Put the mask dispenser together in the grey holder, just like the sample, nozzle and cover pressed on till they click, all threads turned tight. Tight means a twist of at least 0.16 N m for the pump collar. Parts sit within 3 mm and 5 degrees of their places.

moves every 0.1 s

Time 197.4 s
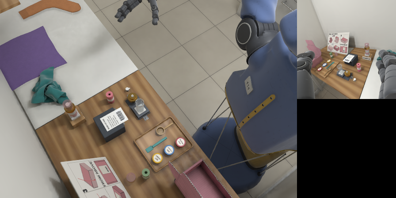C563 R481727466466519408412527539152t500408677i515590678m485590678e599636549

R501499499
R501498499 B495498500
B483493500
B469487500
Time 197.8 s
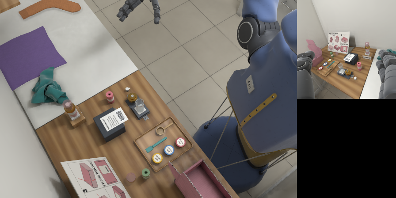C563 R484727468466520408412527539152t500408677i515590678m485590678e602636551

B460484500
B457483500
B462485500
B474489500
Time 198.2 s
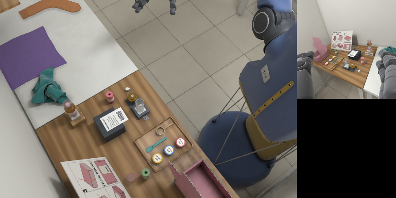C563 R501727480466519408412526539152t500408677i515590678m485590678e617636562

hold
hold
hold
hold
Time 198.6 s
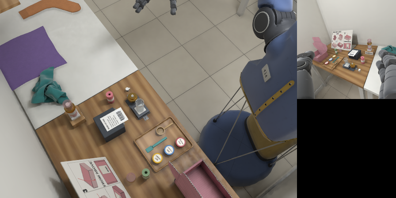C563 R501727480466520408412527539152t500408677i515590678m485590678e619636564

hold
hold
R501499498
R499500497
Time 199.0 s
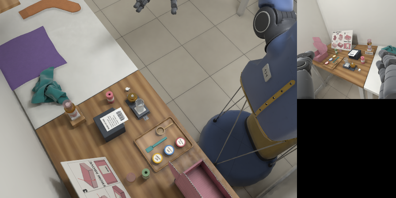C563 R501727480466519408412527539152t500408677i515590678m485590678e619636564

R498502496500501499500e499508506
R496503496500501498500e499512508
R495504495499502498500e498514509
R494506493499502497500e498515509
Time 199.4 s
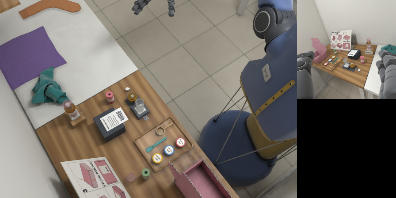C563 R499730478464519409413530540152t500408677i515590678m485590678e619640566

R493508491500502496500e497517510
R491508490500503496500e497519512
R490509489500503496500e496521513
R490511488500503496500e495523512
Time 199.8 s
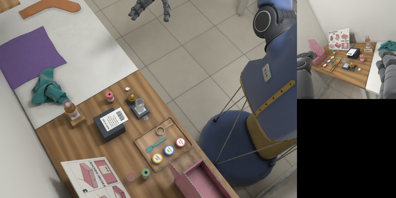C563 R494734474462521410417536543152t500408677i515590678m485590678e617648571

R489512486500503496500e495525513
R488511485501504495500e494525512
R488512484501504494500e492527512
R488513482501503495500e492530513
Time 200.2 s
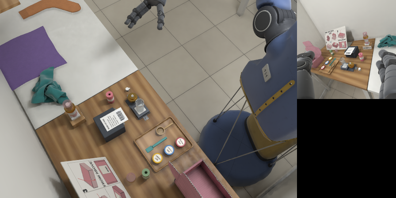C563 R488741467460524412422542547152t500408677i515590678m485590678e614659576

R488513482502503495500e490532512
R489513481503504494500e490532511
R489512480503504495500e489532510
R490512479503503495500e486534509
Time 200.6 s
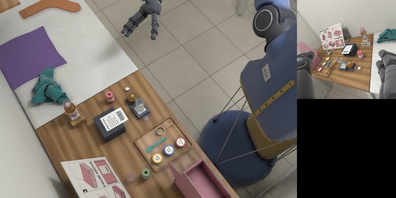C563 R482747459458530414428547551152t500408677i515590678m485590678e609674581

R491511479504503495500e486534508
R491510479504503496500e485533507
R492510479504503496500e483535505
R493509480505503496500e483535504
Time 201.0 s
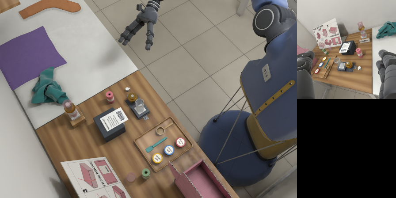C563 R478753450457537418434549557152t500408677i515590678m485590678e602690585

R493506481506503497500e482532502
R493505481506503498500e481531501
R494505482506503498500e479532498
R495503484506502498500
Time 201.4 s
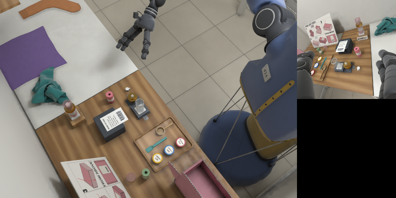C563 R474756443455545423438546563152t500408677i515590678m485590678e593705585

R496502485507502499500
R496500486507503500500
R496499488506503500500
R496498489506502501500
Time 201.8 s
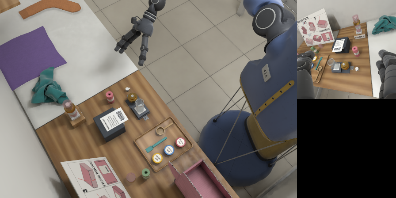C563 R472757438453552429440540569152t500408677i515590678m485590678e583718583

R497497490507502501500
R497496492506502501500
R497496493506502502500
R497495494506502502500
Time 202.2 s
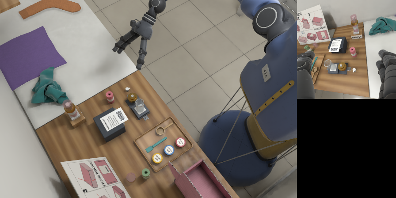C563 R470756435449557435441532574152t500408677i515590678m485590678e573729579

R497494495505502502500
R497494496505502502500
R498494497505502502500e487513493
R499494497504502502500e489512493
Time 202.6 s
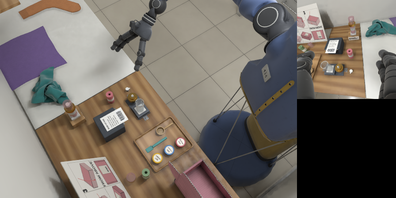C563 R468754434446559440442526578152t500408677i515590678m485590678e566735575

R499495498503502501500e491509494
R499495498503501501500e493507496
R499496498503501501500e494505497
R500496498502501501500e497503498
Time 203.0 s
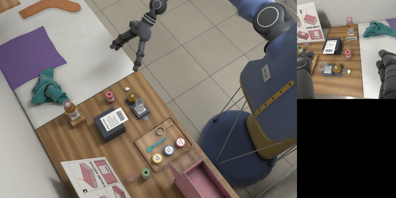C563 R467753434444561443443522579152t500408677i515590678m485590678e561739572

R500496499e500502499
R501497499
hold
hold
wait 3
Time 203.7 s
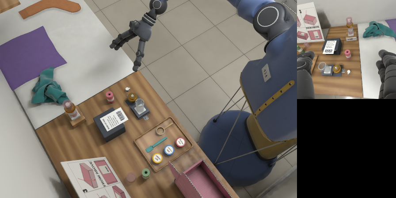C563 R467753434444561444444521580152t500408677i515590678m485590678e560740571

R502497498
hold
hold
hold
R494506489503503499500t500508500i500492500m500492500
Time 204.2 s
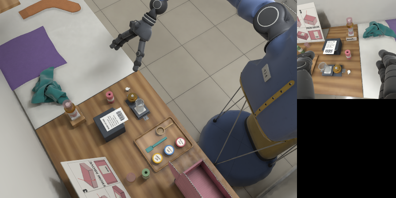C563 R467752434444561444444521580152t500408677i515590678m485590678e559740571

R486513478505505498500t500512500i500488500m500488500
R482516474506506497500t500511500i500489500m500489500
R485515476506507496500t500509499i500490499m500490499
R488514479506507497500t500507500i500489500m500489500e461503467
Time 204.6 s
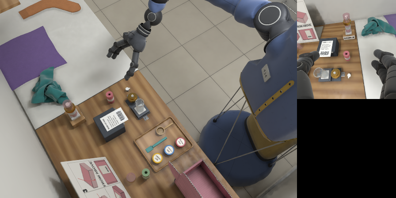C563 R460760425443567453451518585131t500422677i515576678m485576678e539749555

R489515481507506497500t500506500i500489500m500489500e467492474
R490515483506506497500t500506500i500488500m500488500e471487475
R491515483506506497500t500507500i500489500m500489500e473485477
R491515485506506497500t500507500i500489500m500489500e476478481
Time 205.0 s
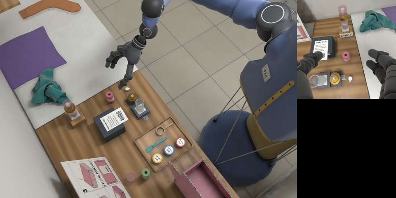C563 R455768417442573464460512591108t500430677i515561678m485561678e525744543

R492514487505506497500t500508500i500488500m500488500e480473484
R494513489505505497500t500509500i500490500m500490500e483471487
R495513490505505497500t500509500i500495500m500495500e484473487
R496513491505505497500t500509500i500497500m500497500e484476484
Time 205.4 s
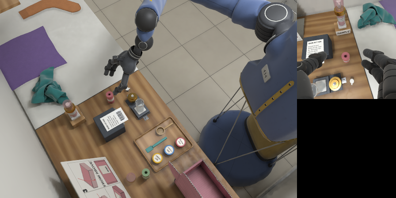C563 R451775413443578475468507594087t500441677i515550678m485550678e516731536

R497513492505504497500t500509500e486477485
R498513493504504498500t500501500i500496500m500496500e489480487
R498511494504504498500t500510499i500490499m500490499e489481488
R498510495503504498500t500503500i500498500m500498500e491484489
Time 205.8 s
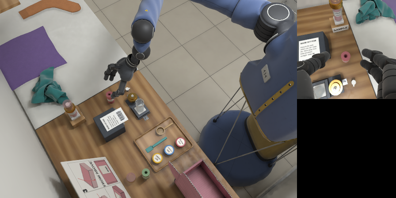C563 R449781410445582483474502597075t500448677i515545678m485545678e510721529

R499508496503503498500i500503500m500503500e493488489
Rt500498500e497494496
hold
hold
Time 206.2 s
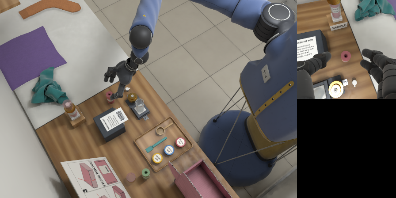C563 R449784410446583487477500597075t500450677i515548678m485548678e508718526

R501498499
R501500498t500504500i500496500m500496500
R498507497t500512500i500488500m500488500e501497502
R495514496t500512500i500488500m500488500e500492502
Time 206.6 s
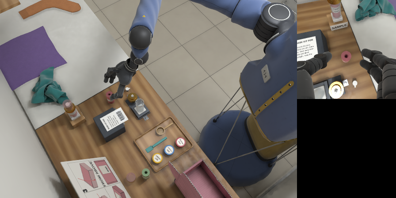C563 R448785409446583487477500597067t500454677i515544678m485544678e507717525

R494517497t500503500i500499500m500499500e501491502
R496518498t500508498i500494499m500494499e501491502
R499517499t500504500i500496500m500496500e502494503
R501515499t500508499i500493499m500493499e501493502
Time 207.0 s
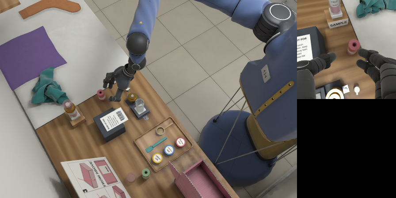C563 R446794408446583487477500597049t500464676i515536678m485536678e507712525

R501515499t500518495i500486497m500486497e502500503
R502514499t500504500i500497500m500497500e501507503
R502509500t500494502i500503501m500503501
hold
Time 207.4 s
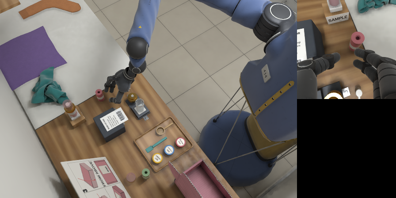C563 R446800408446583487477500597036t500471675i515530677m485530677e507713524

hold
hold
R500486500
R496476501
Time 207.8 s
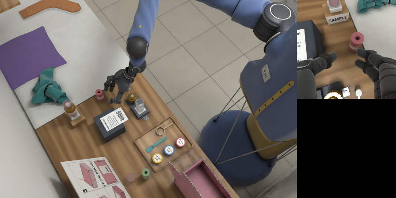C563 R446798408446583487477500597045t500465677i515533678m485533678e507712525

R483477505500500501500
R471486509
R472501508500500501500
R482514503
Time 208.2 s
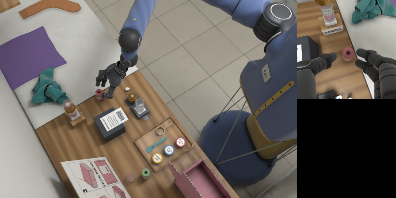C563 R435793411445583487477500597046t500465677i515533678m485533678e508711526

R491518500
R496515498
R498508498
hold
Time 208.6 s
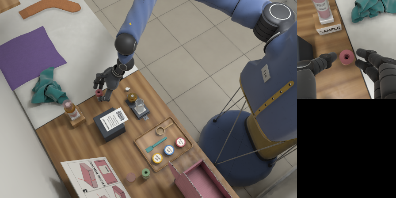C563 R432800411445582487477500597046t500465677i515533678m485533678e508715526

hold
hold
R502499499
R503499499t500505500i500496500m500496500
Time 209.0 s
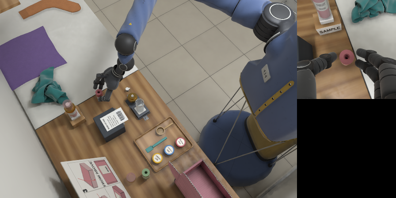C563 R432800411445582487477500597046t500465677i515533678m485533678e508715526

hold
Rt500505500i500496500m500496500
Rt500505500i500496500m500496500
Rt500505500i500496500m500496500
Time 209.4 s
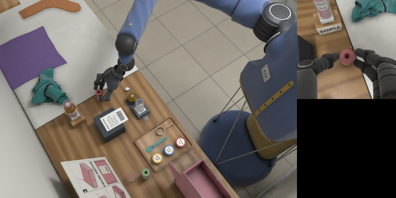C563 R432800411445582487477500597035t500471677i515529678m485529678e508715526

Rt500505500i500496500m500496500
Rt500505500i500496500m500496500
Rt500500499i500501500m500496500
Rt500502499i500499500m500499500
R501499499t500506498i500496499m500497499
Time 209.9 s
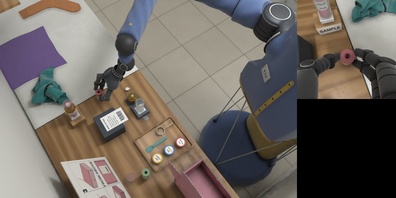C563 R432800411445582487477500597029t500474677i515527678m485525678e508715526

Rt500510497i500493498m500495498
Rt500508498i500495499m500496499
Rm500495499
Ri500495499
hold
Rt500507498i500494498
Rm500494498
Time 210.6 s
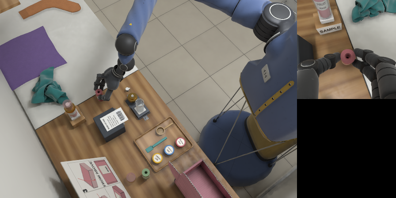C563 R432800411445582487477500597027t500476676i515526678m485525678e508715526

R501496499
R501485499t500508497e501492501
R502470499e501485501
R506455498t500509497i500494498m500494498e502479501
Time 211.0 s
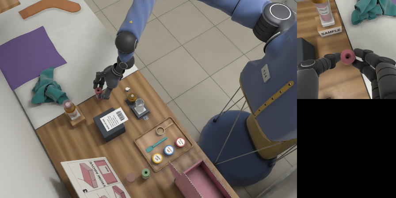C563 R432794411444582487477500597026t500476676i515526678m485525678e508711526

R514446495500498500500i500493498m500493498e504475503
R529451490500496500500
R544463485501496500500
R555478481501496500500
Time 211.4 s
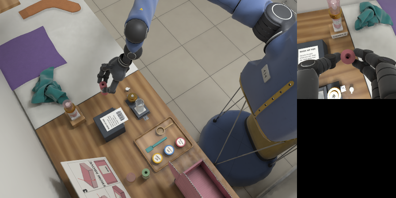C563 R444774408445582484472500596026t500476676i515526678m485525678e509701526

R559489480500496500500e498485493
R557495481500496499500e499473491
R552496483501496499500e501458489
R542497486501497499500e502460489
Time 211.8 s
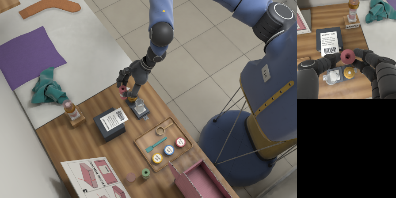C563 R468771400445581481466500594026t500476676i515526678m485525678e508688521

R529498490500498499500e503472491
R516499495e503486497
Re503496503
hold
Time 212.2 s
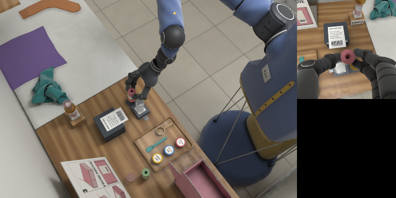C563 R476771397446581480465500594026t500476676i515526678m485525678e509679518

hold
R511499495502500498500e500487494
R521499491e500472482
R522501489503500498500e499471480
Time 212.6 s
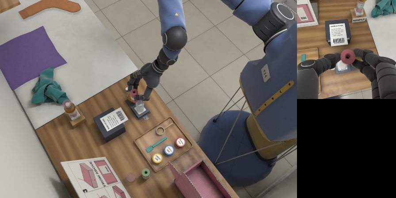C563 R480771396447583481465499594026t500476676i515526678m485525678e509672513

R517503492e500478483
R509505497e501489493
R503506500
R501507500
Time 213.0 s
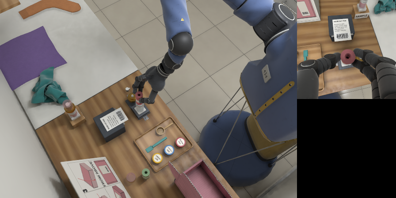C563 R484774394448584482465498594026t500476676i515526678m485525678e508665507

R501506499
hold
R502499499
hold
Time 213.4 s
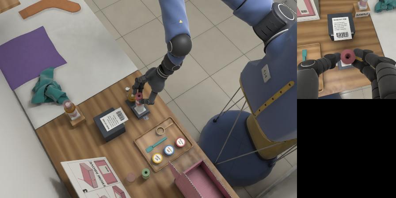C563 R484776394448584482465498594026t500476676i515526678m485525678e508667507

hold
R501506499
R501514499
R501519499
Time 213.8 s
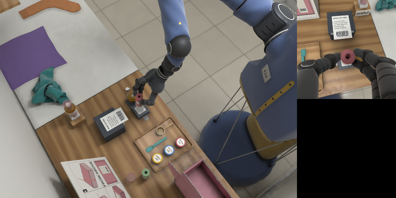C563 R484779394449584482465498594026t500476676i515526678m485525678e506669506

R501519499e494516500
R502515500e496512501
R503511500t500506498i500495499m500494498e498510503
R502505499t500502500i500498500m500498500
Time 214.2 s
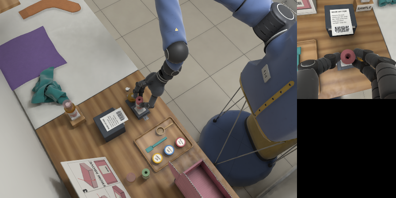C563 R484787394448584482465498594026t500476676i515526678m485525678e504674505

Rt500499500i500501500m500501500
Rt500498500i500502500m500503500
Rt500497500i500503500m500504500
Rt500496499i500504499m500505500
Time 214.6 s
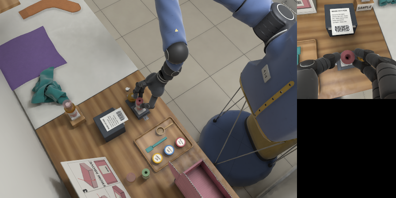C563 R484787394448584482465498594031t500474677i515528678m485527677e504674505

Rt500494500i500504500m500506501
Rt500495500i500502500
Rm500501500
hold
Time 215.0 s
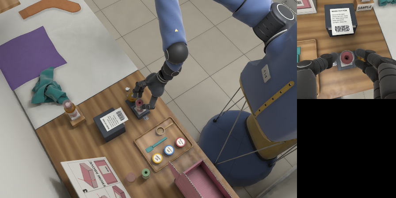C563 R484787394448584482465498594041t500468676i515531678m485532678e504674505

hold
hold
R500487500501502498500t500492500i500508500m500507500
R498475502501505494500
R489470512501510488500t500494500i500506500
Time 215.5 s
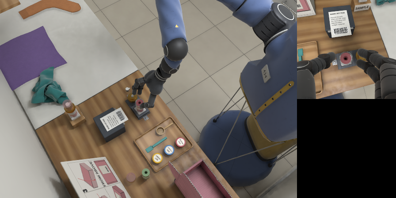C563 R483781395453587485470500595054t500461676i515537678m485537678e506670505

R480475524502515482500e517486522
R477499527502517478500e511488512
R478526524502518478500e499503500
R483543515502518479500e487521491
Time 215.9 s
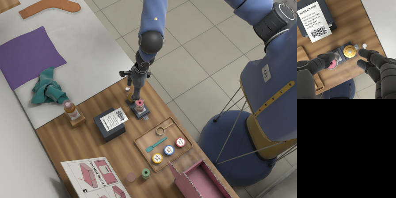C563 R474785406481598496496503600056t500460676i515538678m485538678e509666510

R491547507502516480500e481530485
R497540502502512486500e483528487
R500530500501508492500e489521492
R502522500
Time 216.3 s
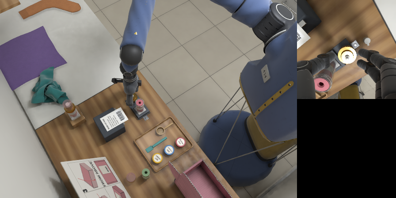C563 R473803408500600500513500599056t500460676i515538678m485538678e503677504

R501516500
R501509500500500500500
hold
hold
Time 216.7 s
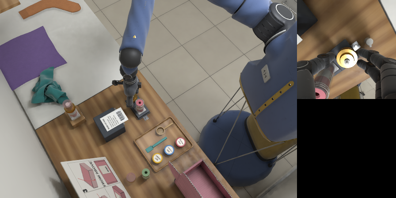C563 R473806408500600500513500599056t500460676i515538678m485538678e501680504

hold
R501497499
Rt500504500i500496500m500496500
R500497499t500505500i500495500m500495500
Rt500505500m500495500
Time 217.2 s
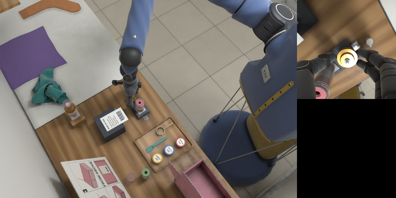C563 R472806408500600500513500599050t500463676i515536678m485536678e501680504

Rt500505500i500495500m500495500
Rt500505500i500495500m500495500
Rt500505500m500495500
Rt500501500i500500501m500499500
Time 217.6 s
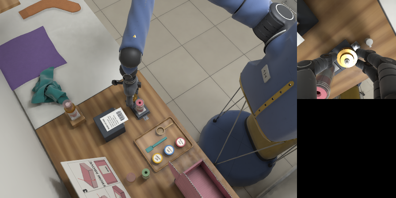C563 R472806408500600500513500599042t500467677i515531678m485532678e501680504

Rt500506498i500496499m500495499
Rt500512496i500491497m500491497
Rt500516495i500488496m500487496
hold
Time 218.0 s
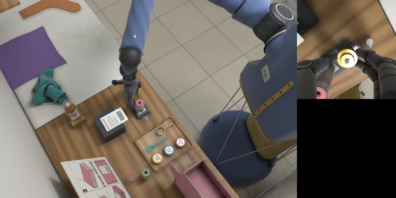C563 R472806408500600500513500599040t500468676i515530677m485531678e501680504

Rt500516496m500487497
hold
hold
R502489499
R502479499500498500500
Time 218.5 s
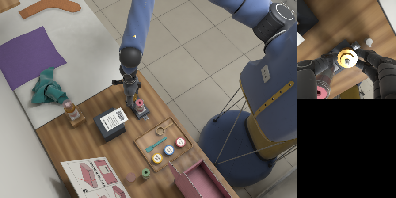C563 R473804407500600500513500599040t500469676i515530677m485532678e502679504

R501470500500489500500
R501464499500478500500e508478501
R501461499501467500500e509473500
R501462498501459500500e509475499
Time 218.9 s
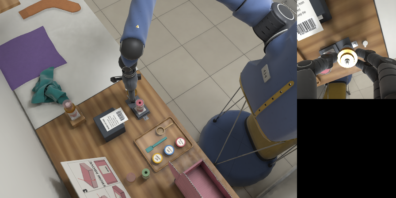C563 R473790408500600500481500598040t500469676i515530677m485532678e506669505

R505468494500456500500e508478496
R509476488500456500500e505481492
R514487482501460500500e500487486
R517496479501466500500e496492483
